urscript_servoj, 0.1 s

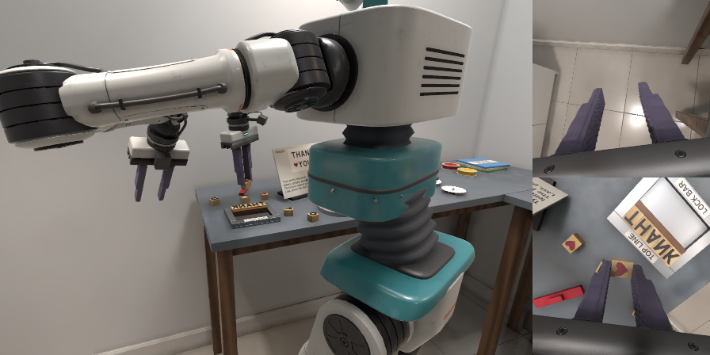R joints 86 1 -93 73 -94 90 -122, 470 30 896, 0 -9 -100, -24 97 -9, 27. L joints 66 72 -76 125 -127 76 48, 480 331 914, 48 10 -87, -10 -98 -17, 46. Torso joints 374. Base. Camera -264 559 1174, 73 -62 -29, -65 -76 -1
servoj([1.5076, 0.0151, -1.6312, 1.2698, -1.6378, 1.5794, -2.1268]) # right
rq_move(201) # right
servoj([1.1592, 1.2520, -1.3198, 2.1752, -2.2248, 1.3194, 0.8389]) # left
rq_move(163) # left
set_torso([0.374])
set_base([0.000, 0.000, 0.0000])

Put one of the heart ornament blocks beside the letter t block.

servoj([1.5079, 0.0190, -1.6383, 1.3955, -1.6114, 1.6043, -2.3575]) # right
rq_move(213) # right
set_base([0.000, 0.000, 0.0003])
